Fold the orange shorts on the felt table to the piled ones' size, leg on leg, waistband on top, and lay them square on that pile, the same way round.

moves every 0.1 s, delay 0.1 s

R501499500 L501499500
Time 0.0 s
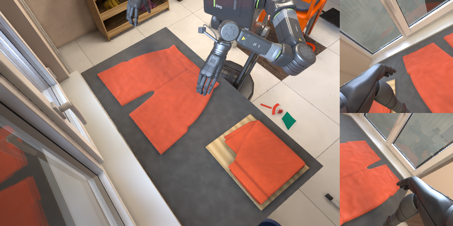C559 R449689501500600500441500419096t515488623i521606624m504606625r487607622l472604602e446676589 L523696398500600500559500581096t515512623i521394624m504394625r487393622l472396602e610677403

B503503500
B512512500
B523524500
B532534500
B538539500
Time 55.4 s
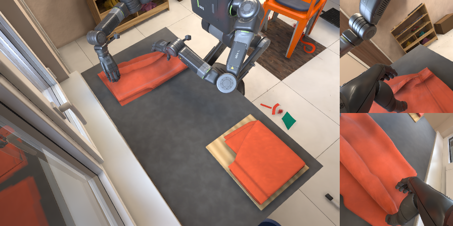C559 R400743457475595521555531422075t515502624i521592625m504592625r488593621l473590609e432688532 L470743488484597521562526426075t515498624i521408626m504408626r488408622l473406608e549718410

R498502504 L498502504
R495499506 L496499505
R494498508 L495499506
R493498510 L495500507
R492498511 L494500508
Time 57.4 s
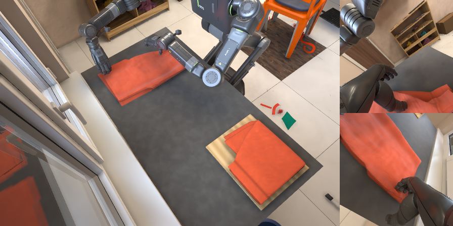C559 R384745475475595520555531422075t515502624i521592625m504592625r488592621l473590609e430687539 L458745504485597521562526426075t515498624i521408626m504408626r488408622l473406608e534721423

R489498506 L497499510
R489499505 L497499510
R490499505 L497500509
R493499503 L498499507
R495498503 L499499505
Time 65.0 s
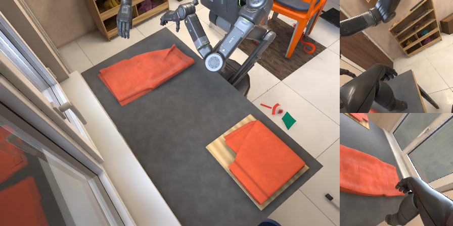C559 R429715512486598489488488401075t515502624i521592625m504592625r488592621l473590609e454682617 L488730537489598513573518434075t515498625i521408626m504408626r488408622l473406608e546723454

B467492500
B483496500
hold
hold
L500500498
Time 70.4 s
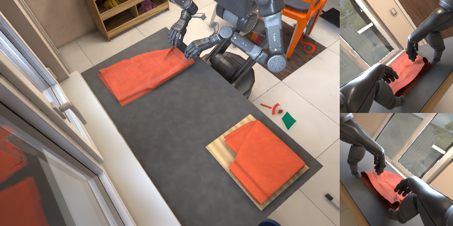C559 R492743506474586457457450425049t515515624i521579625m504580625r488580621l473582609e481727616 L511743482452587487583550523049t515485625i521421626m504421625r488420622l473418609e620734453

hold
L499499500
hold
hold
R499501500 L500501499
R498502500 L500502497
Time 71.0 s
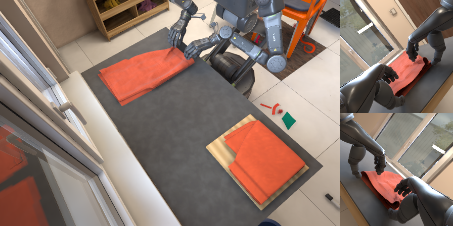C559 R492743506474586457457450425049t515515624i521579625m504580625r488580621l473582609e481727617 L510743482452587487583550523049t515485625i521421626m504421625r488420622l473418609e619734453

R496503501 L500503495499499500500
R495503501500500499500 L500503494
R495504501 L499504494
R495505501 L498504494
R495505500 L497504494
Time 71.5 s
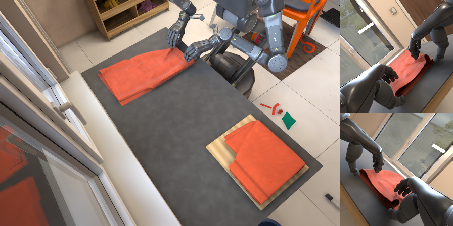C559 R489746507475587457456450425049t515515624i521579625m504580625r488580621l473582609e481726619 L510745479452586486583550524049t515485625i521421626m504421625r488420622l473418609e621733453

R494504499 L496503494
R494502498 L495501494
R494502497 L493500495
R495500496 L492500496
R495500494 L491500497
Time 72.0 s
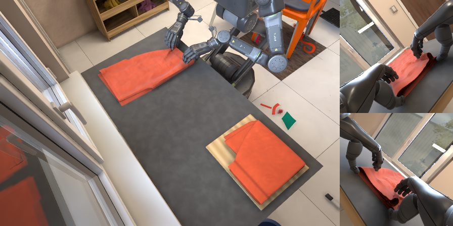C559 R487747506475587457456450425048t515515624i521579625m504580625r488580621l473582609e480725619 L507746477452586486583550524049t515485625i521421626m504421625r488420622l473418609e619733452

R494500493t500499501 L491500497
R495500493t499498501 L491499496t500501500
R495500494e494498494 L491499496
R495500493e494498493 L491499497
R494501493e496499494 L491500497
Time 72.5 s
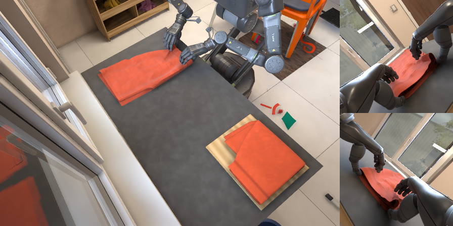C559 R484747503475587457456450425050t515514625i521579625m504580625r488580621l473582609e478725616 L503746475452587486583550524050t515486625i521421626m504421625r488420622l473418609e615734451

R495501493e498501495 L491500496
R496501494e499501495 L492500496
R497501494e499501495 L493500497
R497501495e500501496 L495500498t500500499
R498501496e500501497 L496500498
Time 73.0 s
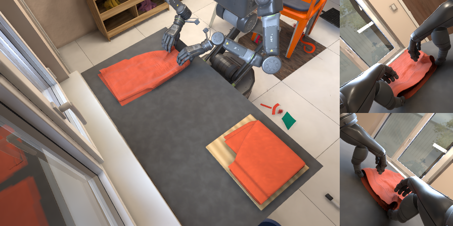C559 R482747500475587457456450425050t515514625i521579625m504580625r488580621l473582609e477725613 L499746474452587486583550524051t515486624i521421626m504421625r488420622l473418609e612734451

Re500501499
Lt500499500
hold
hold
R499501499501500499500t501500499 L499500500501500499500
R499502499502500497500 L499500499503499498500
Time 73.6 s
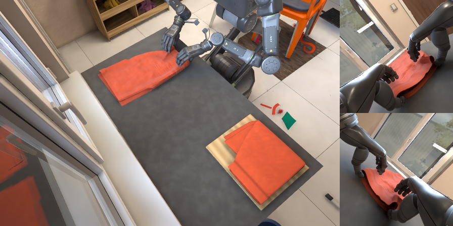C559 R482747500476587457456451425050t514514625i521579625m504580625r488580621l473582609e477725613 L499746474452587486583550524050t515486624i521421626m504421625r488420622l473418609e611734451

R498502499503501495500 L499500498504499497500t500498501
R498502500503501494500 L499501498506499496500
R497502499503502493500 L499501498507499495500
R497502499504502492500t501500501 L499502497508498494500
R497502499505502491500t500499501 L498502498508498494500
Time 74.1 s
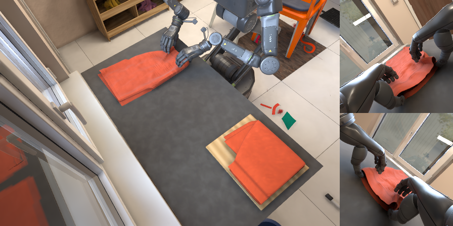C559 R481748499484591462449460424049t515515624i521579625m504580625r488580621l473582609e475723611 L498747473459591494586541530049t515485625i521421626m504421625r488420622l473418609e608733449

R498502499505502491500 L498502498508498493500t501500500e490495493
R498503499504502491500 L499502498508498494500
R498503499504502491500 L499502498508498494500t501501500
R498503499505502491500 L500503498508499494500
R498503499505502491500t501497500 L499503498507499494500t501503500
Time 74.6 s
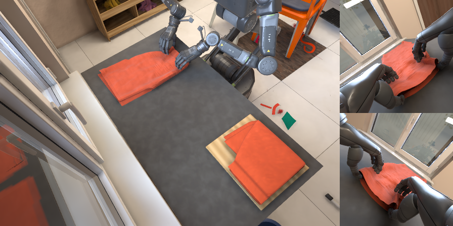C559 R480749499498595470442474423048t515516624i521579625m504580625r488580621l473582609e472721608 L498748473469595505589526537048t515483625i521421626m504421625r488420622l473418609e604731447

R498504499504501492500 L499503498507498494500
R499503500503501493500t501496501 L500502499506498495500t500504500
R499503500503501494500t501496501 L500502499505499496500
R500503500502501496500t501495501 L500502499504499497500t500505500
hold
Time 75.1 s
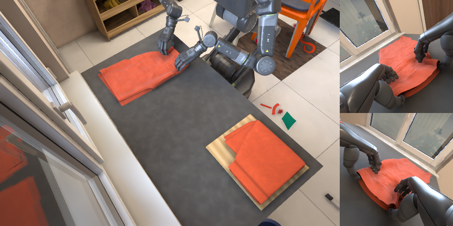C559 R480749499508596475438485423048t515516625i521579625m504580625r488580621l473582609e470720606 L498749472477596514590515541048t515484624i521421626m504421625r488420622l473418609e601730445

R501502501501500499500t501495500
Rt501494500 Lt500504500
Rt500494500 Lt500504500
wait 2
Rt499497500i500499500m500499500r500499500l500498500 Lt499502500i500502500m500501500r500501500l500503500
R501502500t499504500i500495500m500495500r500495500l500495500 L500501500t499496500i500506500m500505500r500505500l500506500
R500502500l500495500 L499502500l500506500
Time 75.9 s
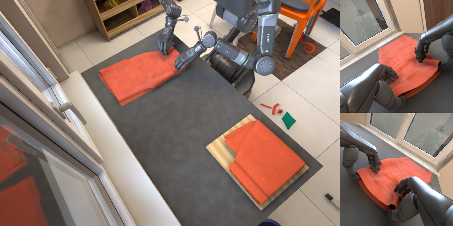C559 R480750499509597476438487423050t516514624i521578625m504579625r488579621l473581609e470720606 L498749472478596515590514542049t516486624i521422626m504421625r488421622l473419609e600730445

R499503499t499505500i500496500m500495500r500495500l500495500 L499502499t499495500i500506499m500505500r500505500l500506500
R497502499i500496500m500495500r500496500l500495500 L498502498i500507500m500505500r500505500l500506500
R496502498i500496500m500495500r500495500l500495500 L497501497t500495500i500506500m500505500r500505500l500506500
R496502498t500505500i500496500m500495500l500495500 L497501496i500505500m500505500r500505500l500505500
R496502498t499506500i500496500m500495500r500496500l500495500 L497502497t499495500i500506500m500505500r500506500l500505500
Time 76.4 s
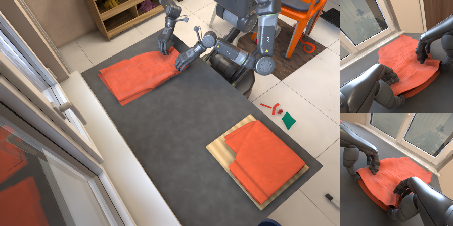C559 R479750499510597476438487423042t516515625i521572625m504572625r488571621l473572609e470720605 L497749471478596515590514542038t516484624i521432626m504429625r488428622l473429609e600730445

R496502499i500496500m500495500r500496500l500495500 L498502497t499494500i500506500m500505500r500506500l500504500
R496502499t499507500i500496500m500495500r500496500l500495500 L498502497i500506500m500506500r500506500l500505500
R496502499t499507499i500496500m500495500r500496500l500495500 L498502497t499493500i500506500m500506500r500506500l500504500
R496502499t499508499i500495500m500495500r500496500l500495500 L498502497t499493500i500506500m500506500r500506499l500504500
R496502499t499508500i500495500m500494500r500496500l500495500 L498502497t499493500i500506500m500506500r500506499l500504500
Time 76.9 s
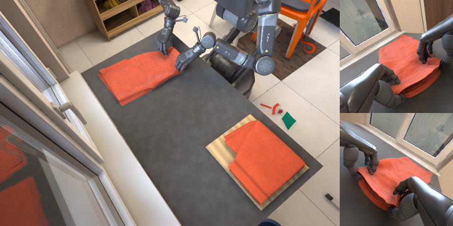C559 R478750498510597476438487423032t516519625i521566625m504566626r488566621l472565609e469719605 L496749470478596515590514542027t516480625i521440626m504437626r488435622l473436609e599730445

R496502499t499506500i500495500m500494500r500496500l500495500 L498502497t499492499i500507499m500506499r500506499l500504500
R496502499t499506500i500495500m500494500r500496500l500495500 L498502497500500500500t499491499i500507499m500506499r500505500l500504500
R496502499t499508500i500495500m500494500r499496500l500495500 L498502497t499491499i500506499m500506499r500505500l500504500
R496502499i500495500m500494500r499496500l500495500 L499503496i500505500m500506500r500505500l500504500
R496503500t499508500i500494500m500494500r500496500l500495500 L499503496t499498500i500505499m500506500r500505500l500504500
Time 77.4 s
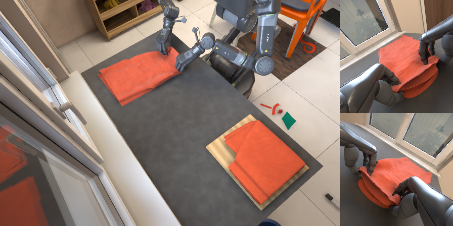C559 R476750497509596475438486423018t516526625i521559626m504559626r488559621l472557609e469719605 L495749469478596515590514541013t516474625i521449626m504444626r488442622l472442609e599730445

R496503500t499509499i500494500m500494499r500496500l500495500 L499503496m500506500r500506500l500504500
Rt499509499i500493500m499493499r500496500l501495500 Lm500507499r500506500l500504500
Rt499504499i499492499m499499499r500496500l501496500 L500504497m500507499r500506499l500504500
Ri499491498r500495500 Lt499486497i499504498m500503498r500507499l500505500
Rt500512497m500496498r500493500 L501504498t500477494i499508497m501505497r500504498
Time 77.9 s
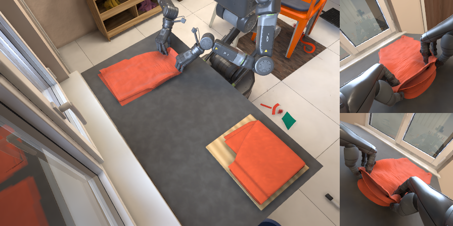C559 R476749497509596475438486423009t515530626i521554627m504555626r487554621l473550609e469719604 L494749469477596515590515541010t516476625i521453625m504450626r488448622l472448609e598729444

Rt501522494i499489496m501493498 L502503498t501469490i499512494m501507495r500504498
Rt502530490i498486494m501491497 Lt501472491i499511495m501506497r501505498
Lm500506497r500503498
Ri498485494 Lr501503499
Rt503528490 L501504498m500507497
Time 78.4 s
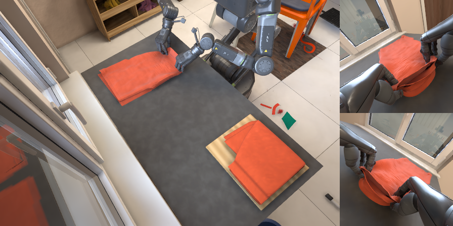C559 R475749497509596475438486423005t515533625i520553626m504553626r487549622l473549609e469719604 L494749469478596515590514541003t516470625i518452625m504450625r487450622l472451609e598729444

Ri500483493m500492497 Lt501474491
hold
Ri500482493m501492496
hold
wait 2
R499500500 L500500497
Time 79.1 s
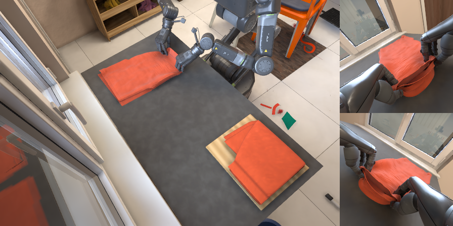C559 R475749497509596475438486423003t516535625i522554627m504553626r487548622l473549609e469719605 L494749469478596515590514541003t516469625i518452625m504451625r488450622l472451609e598729444

R497496499 L499497496
R495491497 L497491494m501507496
R493485496500501500500 L495485493r500502499
R491480494 L494479492499500500500
R491478494 L493478492
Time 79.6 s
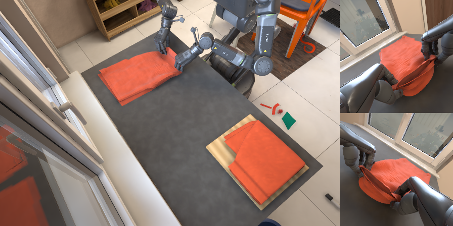C559 R473746496509596475437487423003t516536625i522554627m504553626r487547622l473549609e467717602 L493745467478596515590514542002t516469625i518452625m505451625r488451621l472451609e595728443

R490477493 L493478492i501514494
R490478493 L492478492
R489478492 L491477491
R489479492 L491479490
R488479492 L490480490
